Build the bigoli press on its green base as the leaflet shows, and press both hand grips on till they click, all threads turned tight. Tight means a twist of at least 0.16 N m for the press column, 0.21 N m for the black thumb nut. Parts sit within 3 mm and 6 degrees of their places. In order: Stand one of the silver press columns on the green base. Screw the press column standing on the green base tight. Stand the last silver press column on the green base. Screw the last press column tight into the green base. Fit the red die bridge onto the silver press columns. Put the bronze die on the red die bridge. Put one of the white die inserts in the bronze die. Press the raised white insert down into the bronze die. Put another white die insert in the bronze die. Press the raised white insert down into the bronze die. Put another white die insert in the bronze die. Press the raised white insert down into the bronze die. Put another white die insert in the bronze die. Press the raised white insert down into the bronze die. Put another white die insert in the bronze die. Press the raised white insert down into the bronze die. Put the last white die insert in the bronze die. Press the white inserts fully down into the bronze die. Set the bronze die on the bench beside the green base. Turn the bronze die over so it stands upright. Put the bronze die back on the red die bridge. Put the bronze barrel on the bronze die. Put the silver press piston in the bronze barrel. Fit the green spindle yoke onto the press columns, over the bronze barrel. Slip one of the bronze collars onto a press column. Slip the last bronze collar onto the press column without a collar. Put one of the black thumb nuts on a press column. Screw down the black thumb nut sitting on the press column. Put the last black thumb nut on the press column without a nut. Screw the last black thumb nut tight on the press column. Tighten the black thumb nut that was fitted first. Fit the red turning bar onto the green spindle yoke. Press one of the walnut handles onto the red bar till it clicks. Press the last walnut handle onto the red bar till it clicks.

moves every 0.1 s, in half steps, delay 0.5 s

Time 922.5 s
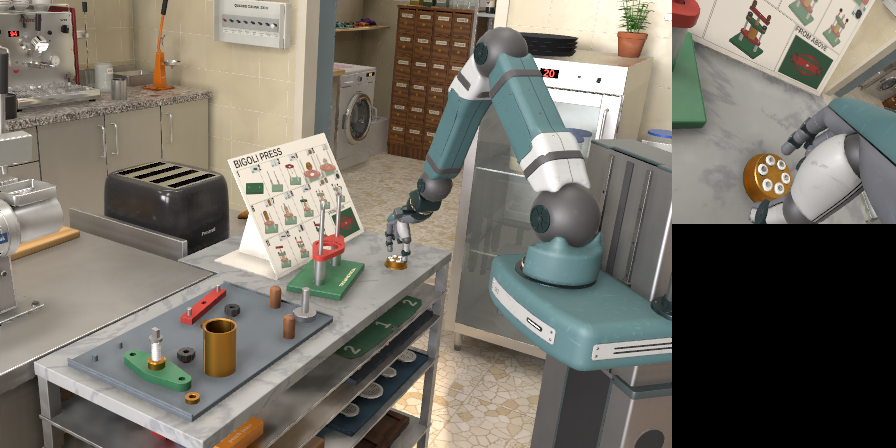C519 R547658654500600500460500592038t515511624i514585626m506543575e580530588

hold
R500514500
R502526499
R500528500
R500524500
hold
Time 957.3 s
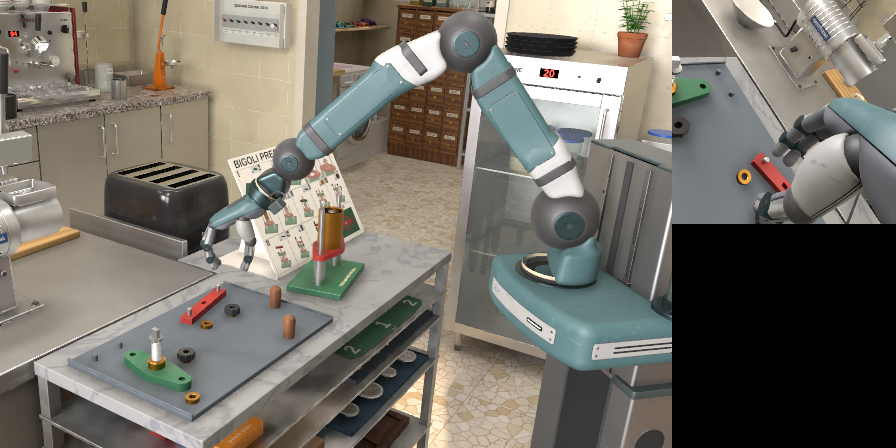C519 R456630552500600500401500514040t515519625i523574626m506574625e554522542

R449516414500486500500
R457514428500488503500
R468512447500492503500
R482514469
R493518488500498500500
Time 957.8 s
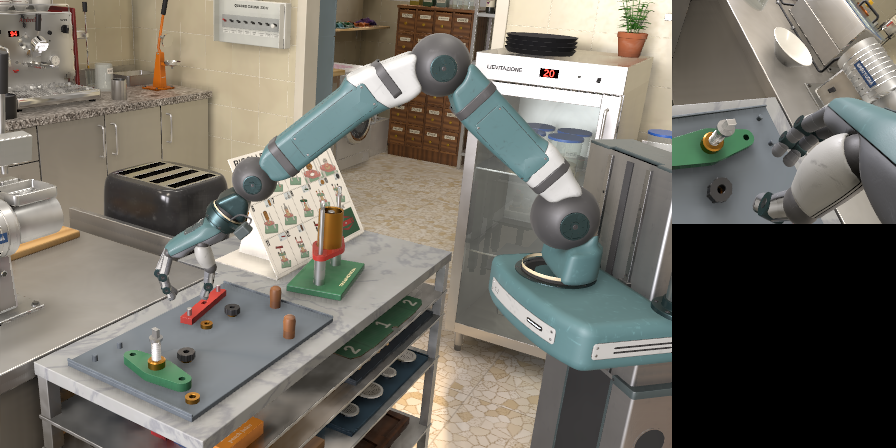C519 R441635528501600500400501499040t515519625i523574626m506574625e543531534

R499512496
R502504499
hold
R500500500
R500502500
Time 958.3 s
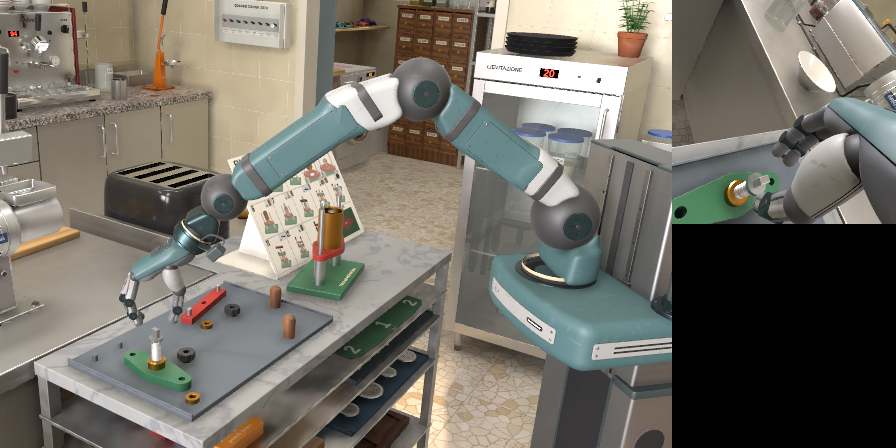C519 R432639514500600500400500491040t515519625i523574626m506574625e535540528

R500514500
R498528501
R498546501
R500560503
R500560503
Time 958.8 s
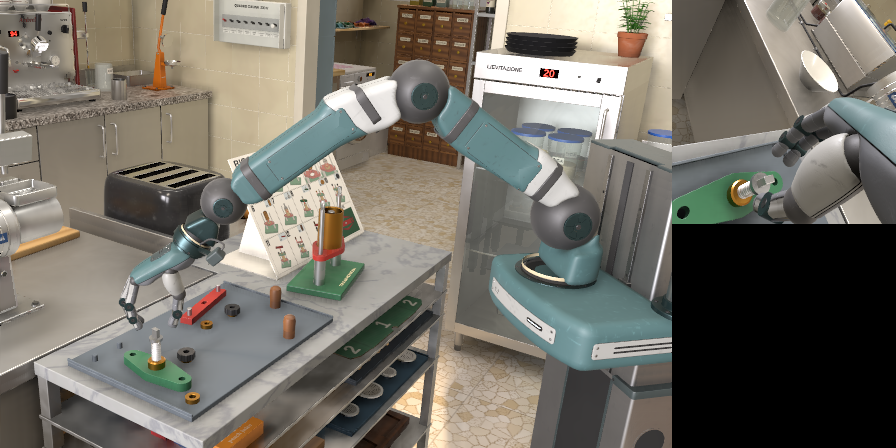C519 R432640514500600500400500490040t515519625i523574626m506574625e535541528

R500548503
R500536500
R500526500
R500514500
hold
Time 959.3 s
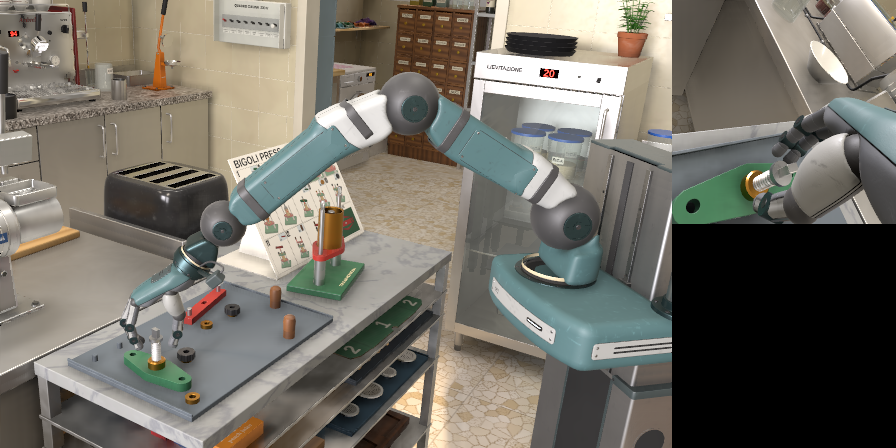C519 R432652514501600500400501490040t515519625i523574626m506574625e531546527

hold
Rt500505500i500495500m500495500
hold
Rt500505500i500495500m500495500
Rt500505500i500494500m500495500
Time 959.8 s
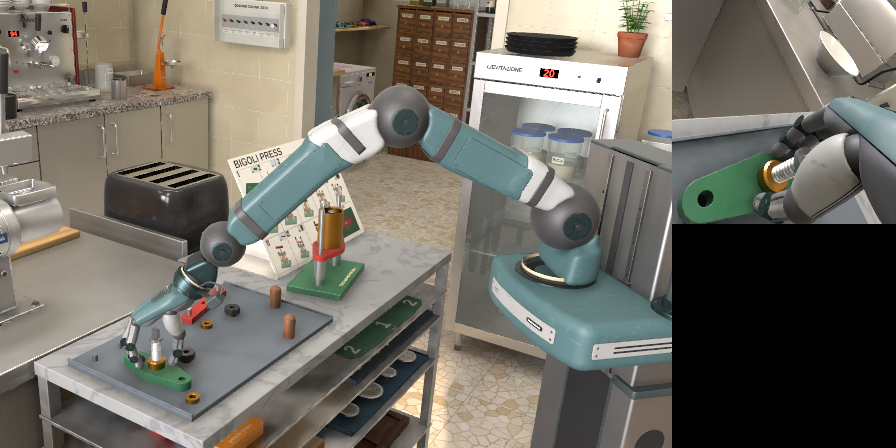C519 R431659514500600500400500490039t515519625i523574626m506574625e528551527

Rt500505500i500495500m500495500
Rt500505500i500494500m500495500
Rt500500499i500499499m500498500
Rt501514496i499493498m500495498
Rt502528490i498487495m500489495
Rt504537485i498482494m499484493
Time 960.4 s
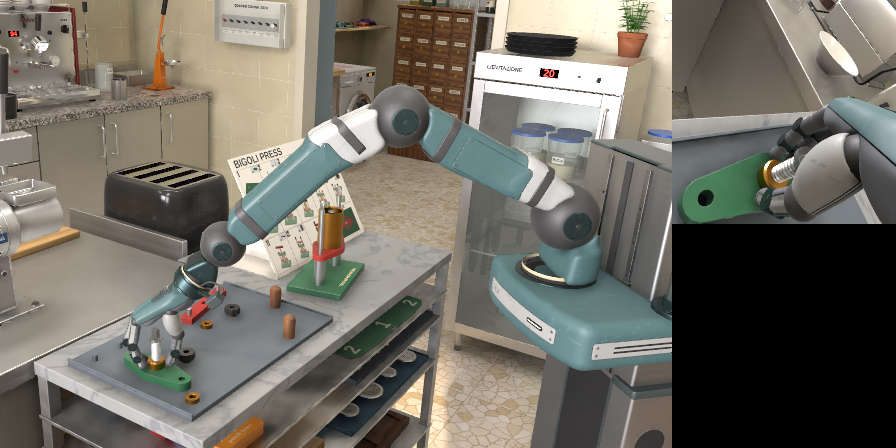C519 R431659514500600500400500490028t515525625i523568626m506568625e528551527

R500500500
Ri497482494
Rm500484493
hold
hold
R500482500
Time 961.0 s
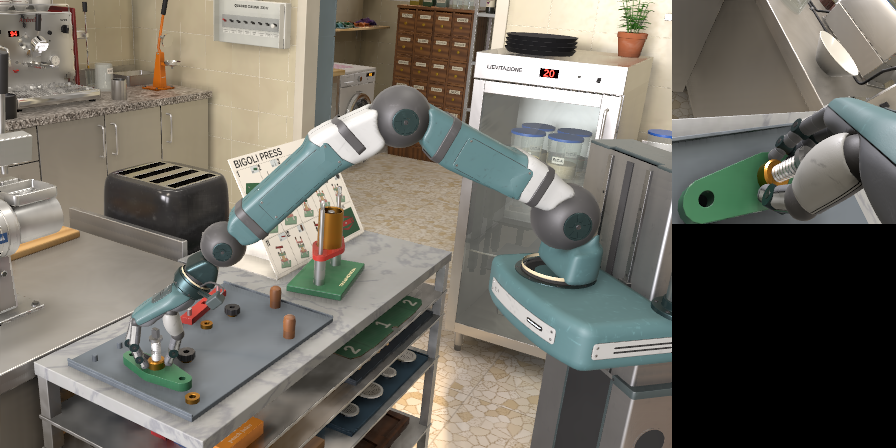C519 R432659514500600500400500490021t515528624i525564625m506564625e528551527

R505462504500502500500
R517446517
R538440534500506500500
R558452552500508500500
R573468565500510500500
R579476571500512500500
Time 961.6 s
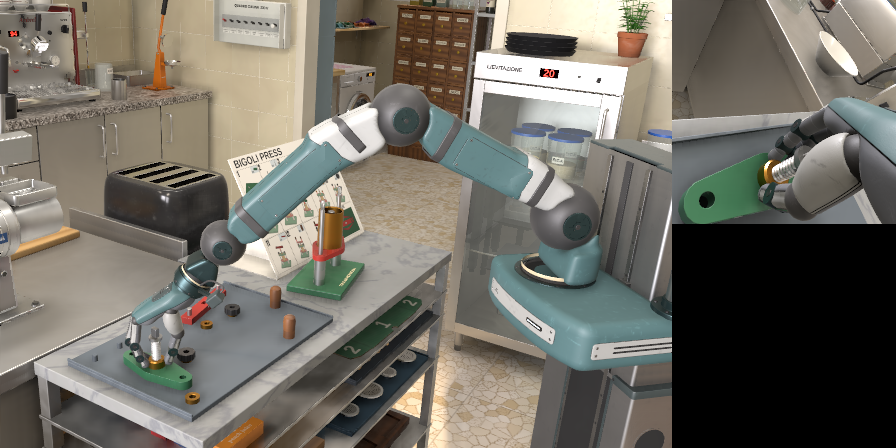C519 R432657514500600500400500490021t515528624i524565625m507565625e529551527

R579474574500514500500
R579474574500514500500
R579476574500514500500
R579476574500516497500
R579476574500516497500
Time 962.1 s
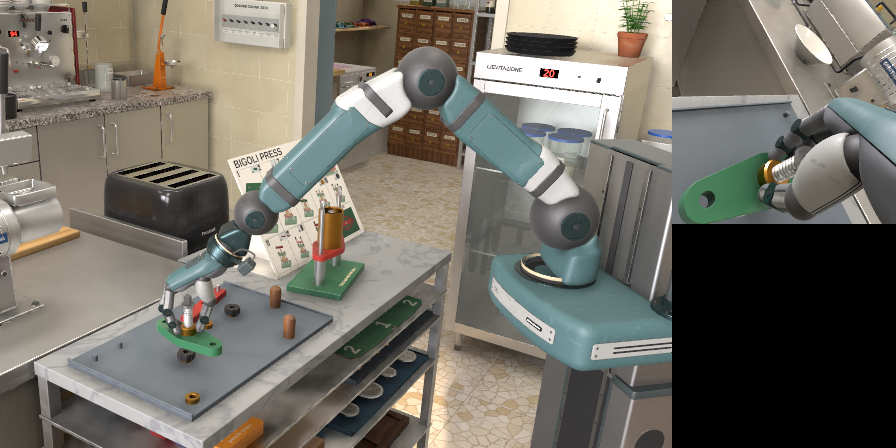C519 R446647526500600500400500497021t515528624i524565626m507565625e538536532

R579476574502516499500
R580476575500518500500
R580476575500520500500
R579476576502520499500
R577476575500522497500
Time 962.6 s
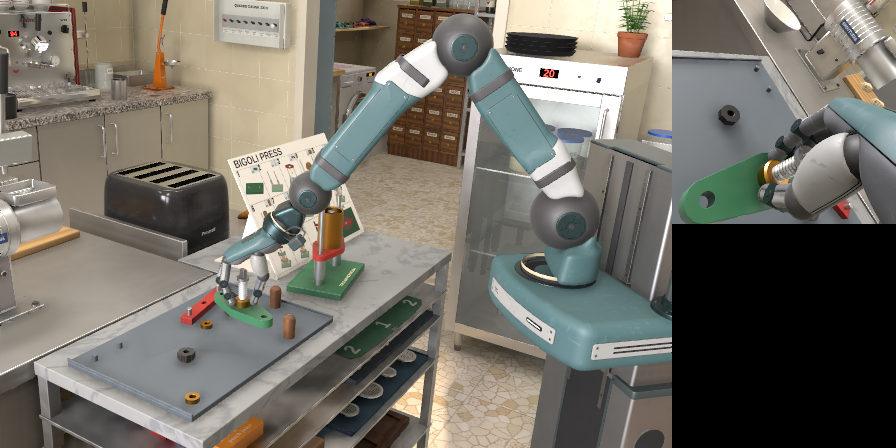C519 R467642546500600500401500512021t515528624i524565626m507565625e552523539

R580476575499522498500
R580476575502524499500
R580476575502524499500
R580476578502526499500
R580474578500528500500
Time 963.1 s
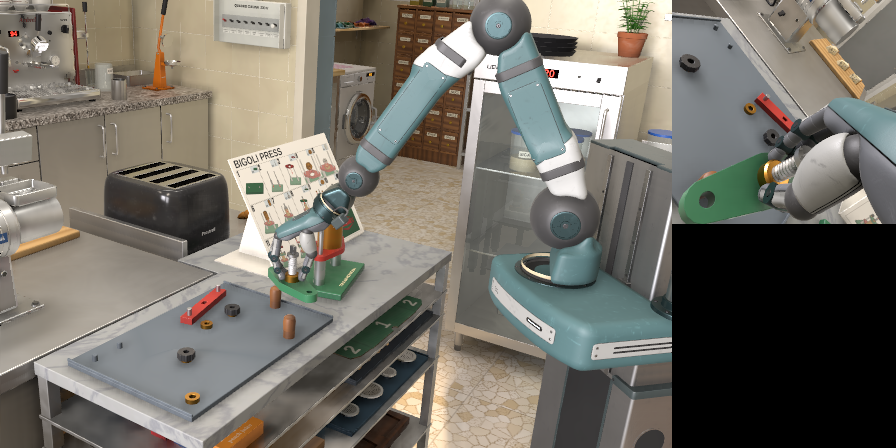C519 R488636565499600500404500529021t515528624i524565626m507565625e568515544

R582474578500528500500t506534486i497481493m499483492
R581476577502528499500
R579478574500528497500
R570478568500526497500
R554484552502520499500
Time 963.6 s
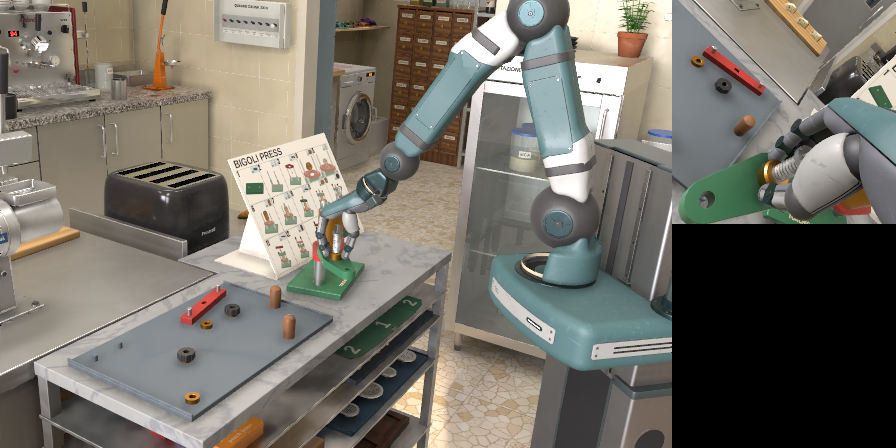C519 R510631584499600500414500551021t515528624i524565626m507565625e582510546

R536488536502512499500
R519492519502506499500
hold
hold
hold
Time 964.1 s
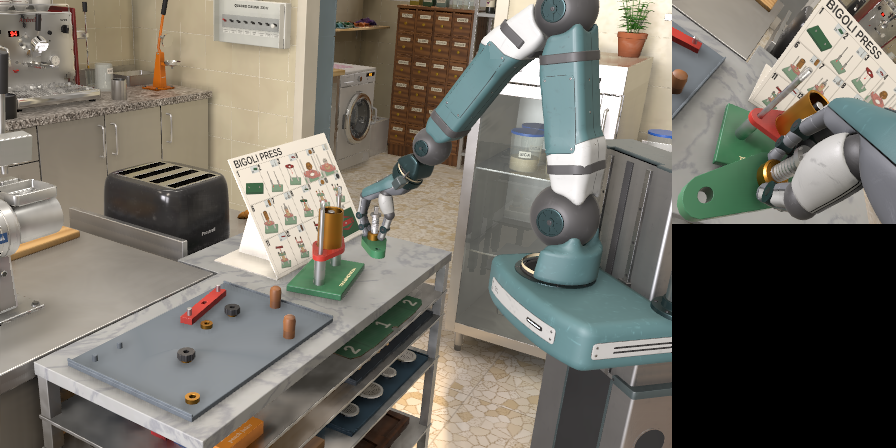C519 R529626602500600500429500570021t517528624i524565626m507565625e593507544

R501496502
B500500506
Rt503534486 B500500517
B500500530
R500494497 B500500541
B500500551
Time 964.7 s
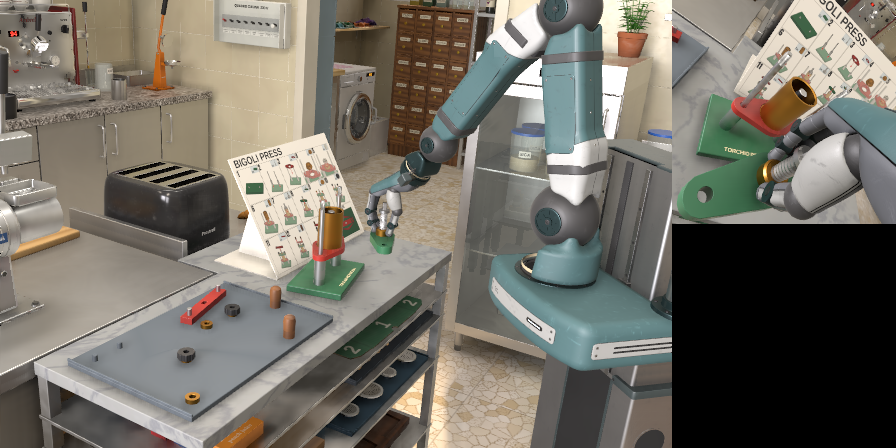C519 R532626605500600500432500573021t517528624i524565626m507565625e595507543

B501500559
R499494498500500500500 B501500566
B501500572
B501500575
B501500576
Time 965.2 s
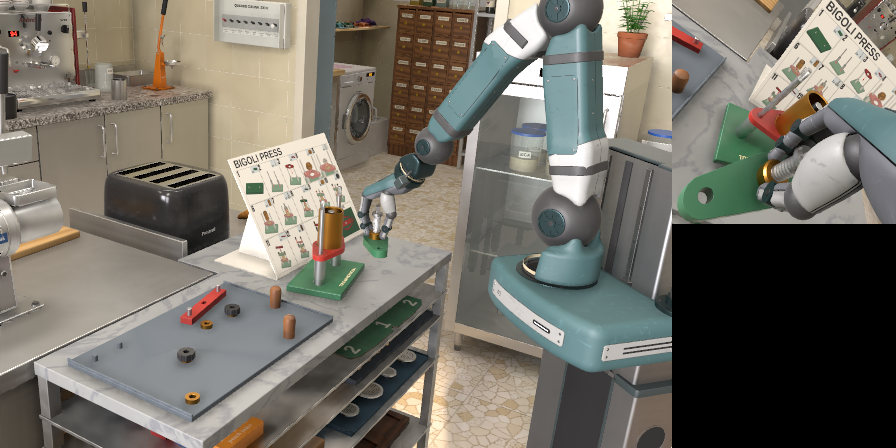C519 R527626598500600500426500567021t516528624i524565626m507565625e594507542

B501500577
B501500574
B501500569
B501500563
B501500555
